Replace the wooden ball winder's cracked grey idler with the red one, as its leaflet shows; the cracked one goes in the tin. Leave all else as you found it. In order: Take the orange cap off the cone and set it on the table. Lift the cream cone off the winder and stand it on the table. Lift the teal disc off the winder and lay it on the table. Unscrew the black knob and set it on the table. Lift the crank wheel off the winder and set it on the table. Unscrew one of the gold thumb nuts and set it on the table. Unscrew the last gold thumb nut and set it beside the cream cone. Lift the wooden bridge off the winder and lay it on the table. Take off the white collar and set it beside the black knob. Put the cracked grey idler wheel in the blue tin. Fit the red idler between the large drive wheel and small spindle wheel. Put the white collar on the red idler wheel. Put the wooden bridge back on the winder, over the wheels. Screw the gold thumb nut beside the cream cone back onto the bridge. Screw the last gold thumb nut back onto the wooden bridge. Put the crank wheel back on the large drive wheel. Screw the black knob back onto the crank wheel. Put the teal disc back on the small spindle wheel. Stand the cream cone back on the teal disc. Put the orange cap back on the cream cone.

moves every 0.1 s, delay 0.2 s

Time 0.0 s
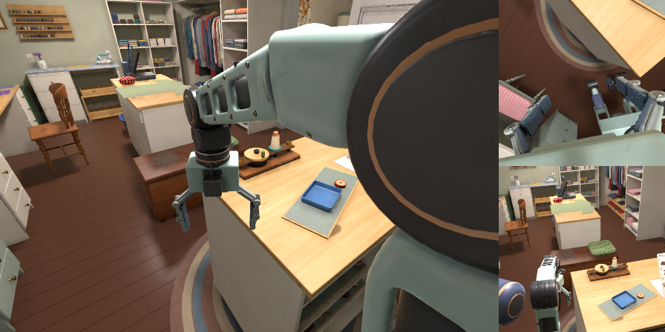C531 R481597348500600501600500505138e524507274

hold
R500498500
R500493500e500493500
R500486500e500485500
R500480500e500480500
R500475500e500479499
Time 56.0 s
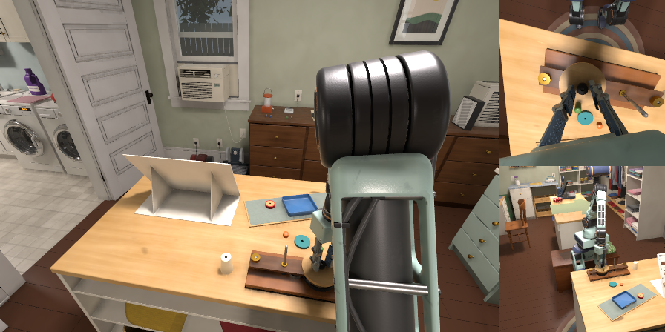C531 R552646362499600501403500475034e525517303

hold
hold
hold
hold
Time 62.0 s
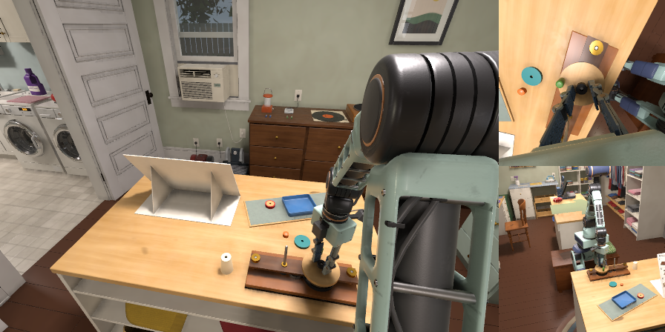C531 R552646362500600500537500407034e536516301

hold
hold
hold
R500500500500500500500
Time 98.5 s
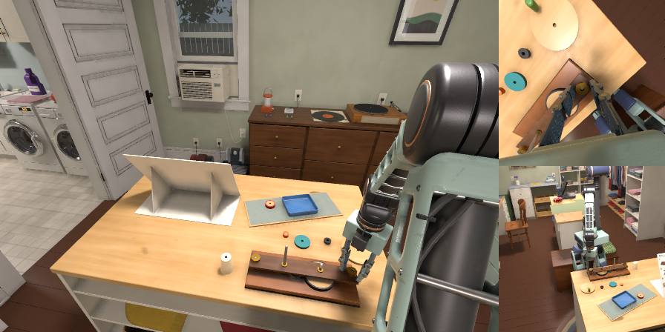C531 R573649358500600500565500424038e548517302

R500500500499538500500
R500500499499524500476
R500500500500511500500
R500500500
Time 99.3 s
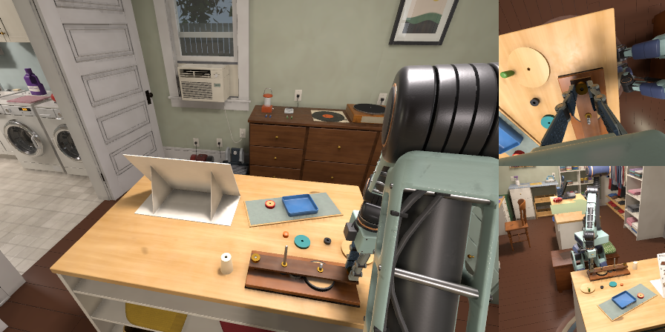C531 R573649358499600500491500400025e543518304

hold
R500500499500488500500
R500500499500474500500
R500500500500460500500
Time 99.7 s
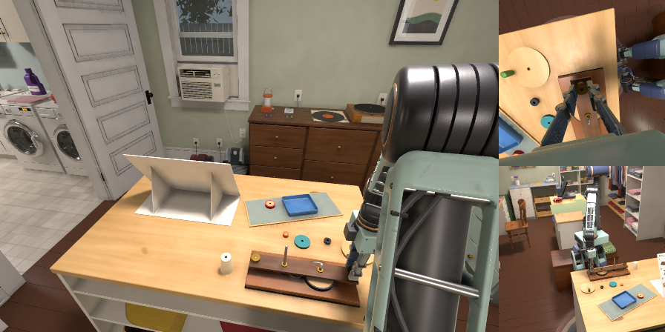C531 R573649358499600500491500400025e543518304

R500500500500447500500
R500500500501443500500
R500500500501441501500
R499500500500441501500
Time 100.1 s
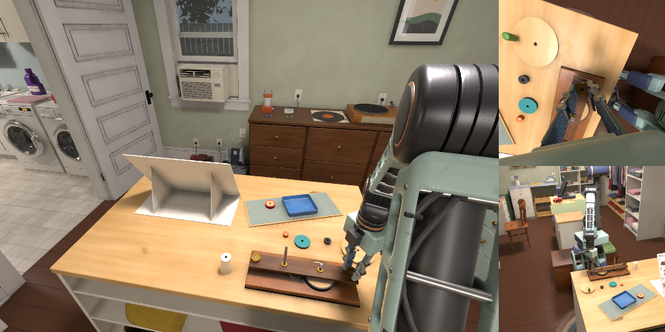C531 R573649358500600500547500412025e546518302

R499500500501443501500
R499500500501442501500
R499500500500442501500
R498500501500442501500
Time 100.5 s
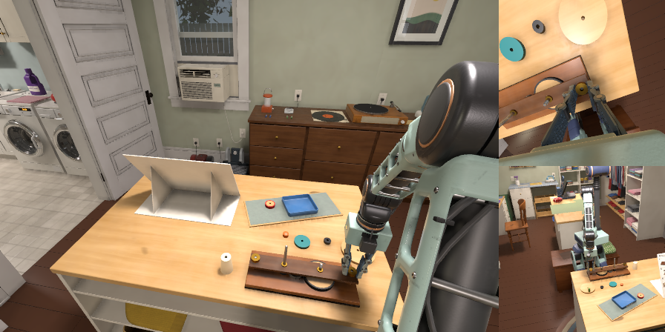C531 R574649358500600500598500482025e551517300

R498500500500442501500
R498500500500441501500
R498500500500441502500
R497500500500441502500
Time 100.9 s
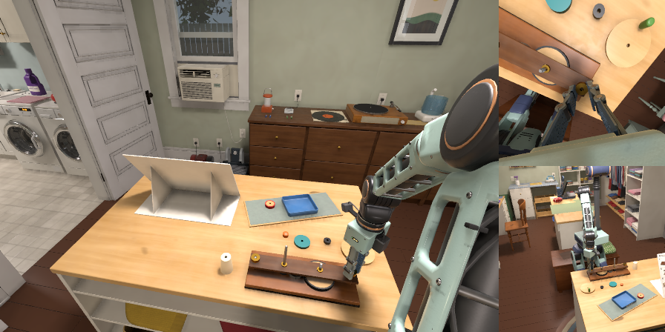C531 R574649358501600500569499573025e558518297

R497500500500444501500
R497500500500455501500
R497500500500468501500
R497499500500483501500
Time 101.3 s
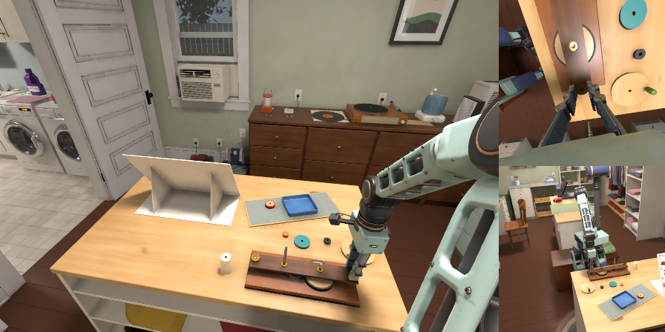C531 R574649358501600500499500600025e563519295

R497497500
R497496500
R497497500
hold
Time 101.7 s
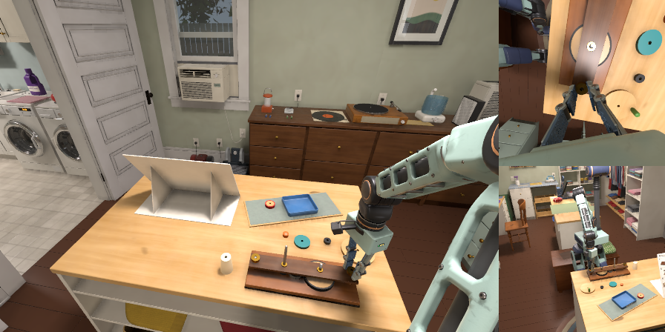C531 R574648358501600500468500595025e565519294

hold
R497501500
R497503499
R497504499
hold
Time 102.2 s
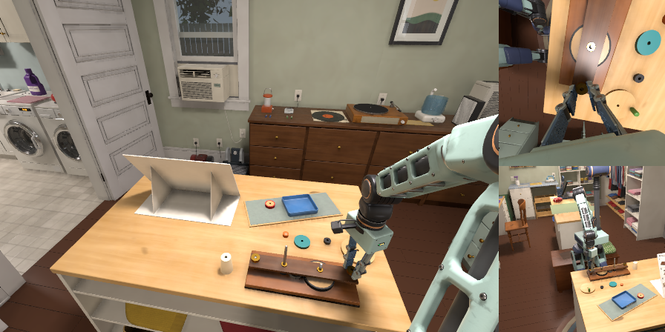C531 R574648359501600500468500595025e565519294

R497501500
hold
R497500500500499501500
R497500500500489501500
R497500500500479501500
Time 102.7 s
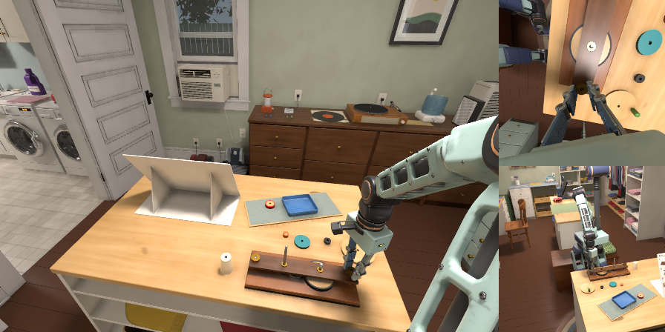C531 R574649358501600500468500595025e565520294

R497500500500476501500
R497500500500476501500
R497500500500478501500e511504496
R497500500500482501513
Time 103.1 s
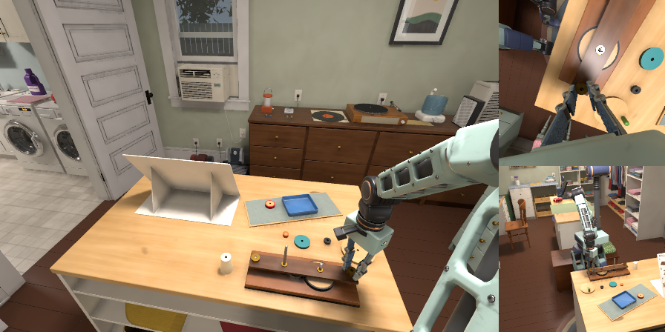C531 R574649358501600500444501583025e567520294

R497500499500490502500
hold
R500501500
R501501501500503500500
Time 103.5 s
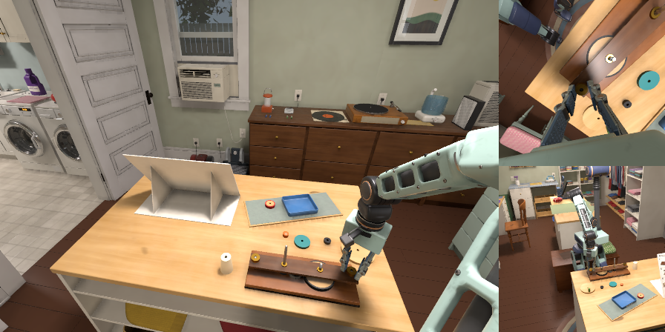C531 R573649358500600500424500565033e571521292

R500500500500512500500
R500500500500524500500
R500500500500537500500
R500500500500547500500
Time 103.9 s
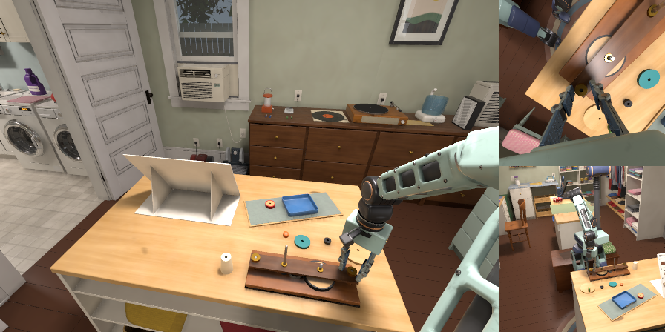C531 R573649358500600500430500571038e570521292

R500500500499551499500
R500500500499553499500
R501500500499552500500
R501500499500552500500
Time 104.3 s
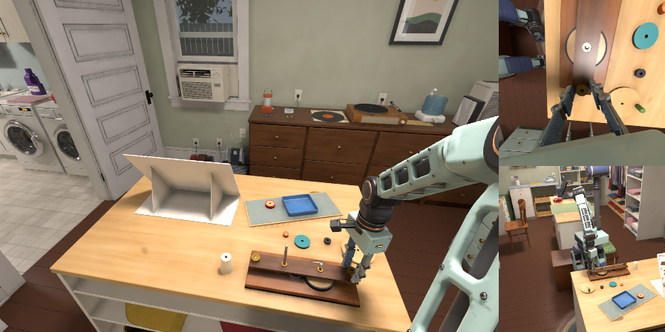C531 R573649358500600500489500599038e565519295

R500500500500552499500
R500500500499552499500
R500500500499551500500
R500500500500551500500
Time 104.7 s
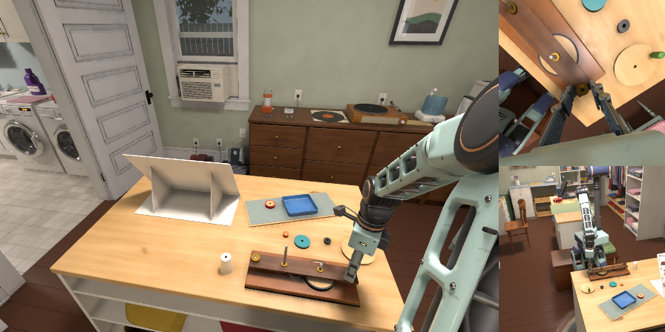C531 R573649358500600500564500577038e558518297

R500499500500552500500
R500500500499551500500
R501500500499552500500
R500500500500550499500
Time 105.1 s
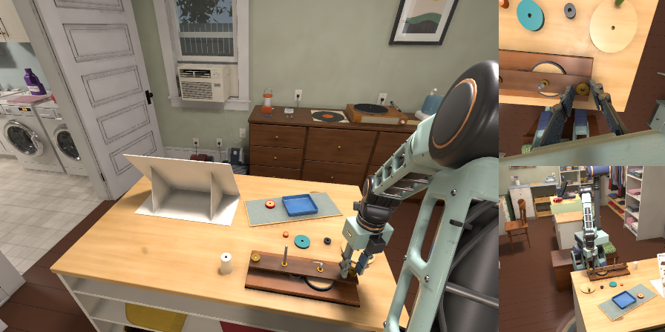C531 R573649358500600500600500509038e553517299

R500500500500538499500
R500500500500524500476
R500500500500511500500
R500500500500503500500
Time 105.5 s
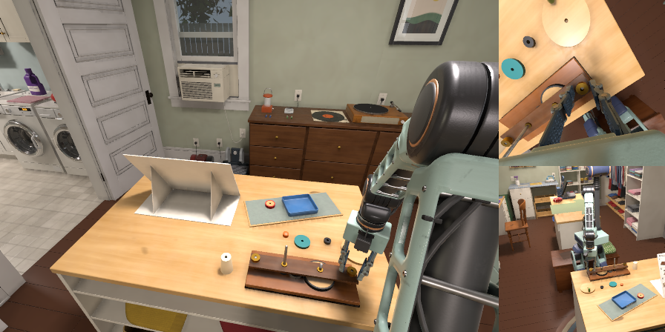C531 R573649358500600500582500442038e548517301

hold
hold
hold
hold
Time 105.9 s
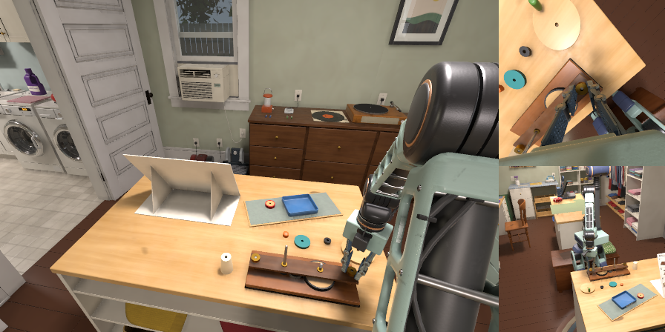C531 R573649358500600500575500434025e548517301

hold
R500500500500489500500
R499500500500475500500
R499500500500460500500
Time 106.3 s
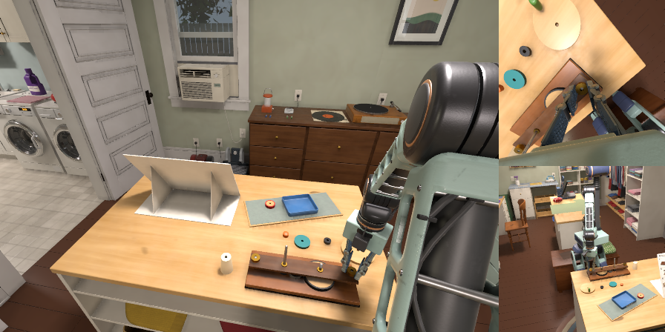C531 R573649358500600500576500434025e548517301

R499500500500448501500
R499500500500443501500e517501494
R499500500500443501500
R499500500501443501500
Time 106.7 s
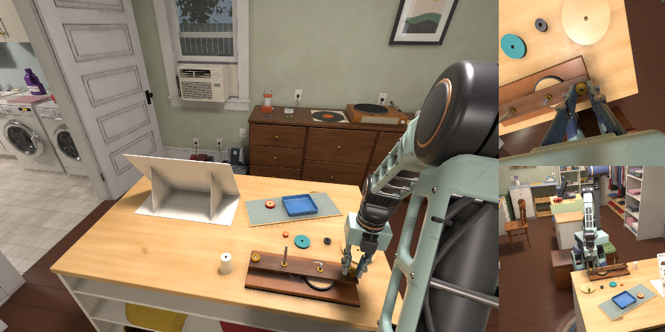C531 R574649358500600500599500486025e551517300

R498500500501443501500
R498500500500443501500
R498500500500443501500
R498500500501442501500
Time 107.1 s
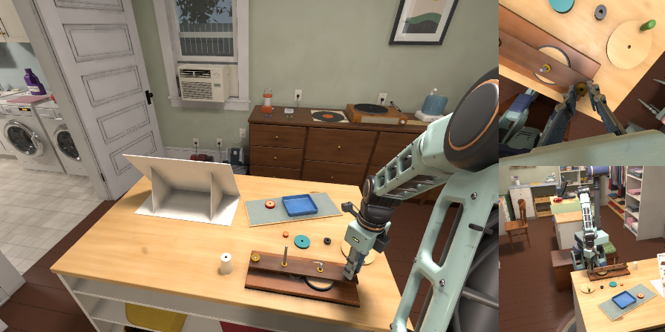C531 R574649358500600500575500566025e557518297

R498500500501444501500
R498500500500456501500
R497500500500468501500
R497499500500483501500
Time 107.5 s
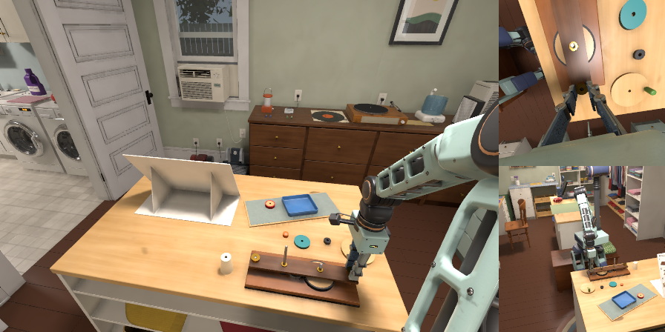C531 R574649358501600500490500600025e564519295

R497497500500494501500
R498496500
R498497500
hold
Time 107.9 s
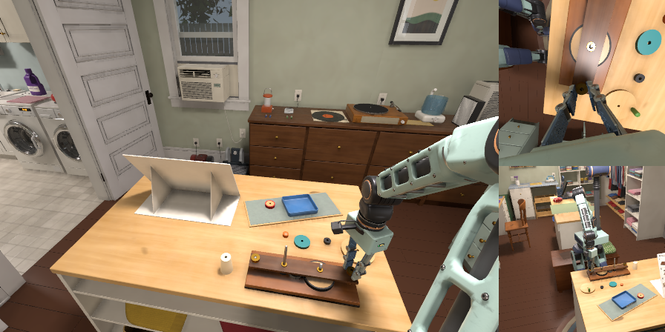C531 R574648358500600500468500595025e565520294

R498498500
hold
hold
R498493500
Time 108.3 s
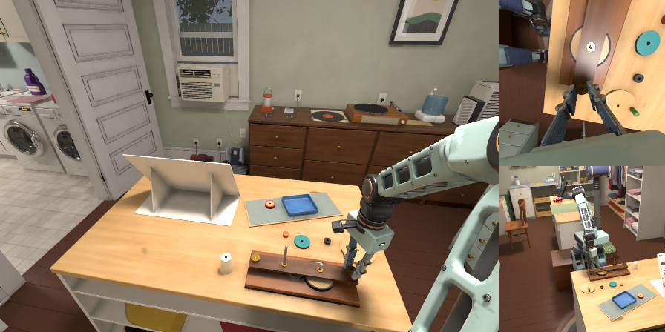C531 R574648358500600500468500595025e565519293

R498487500500502500500
R501480499500511500500
R507479499500522500500
R513487498500536500500
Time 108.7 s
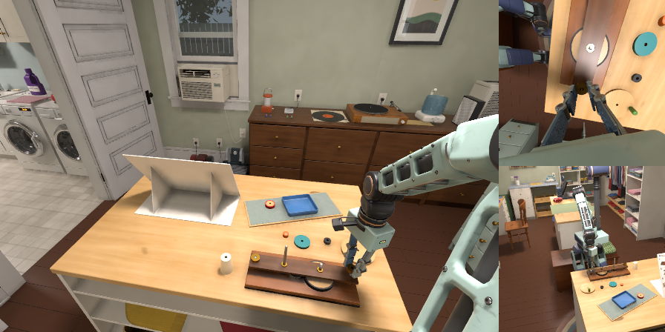C531 R573645358500600500469500595025e564518292

R516498497499547500500
R517507497499553500500
R518513497499555500500
R518518497500557499500
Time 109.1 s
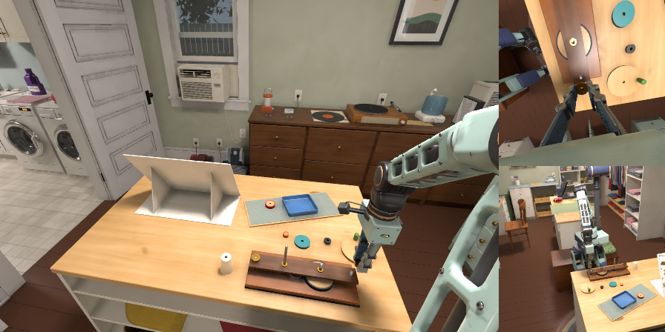C531 R578639357500600500520500598025e561516290

R518522497500556499500
R518527496499555499500
R517530497499552499500
R513530498500540499500
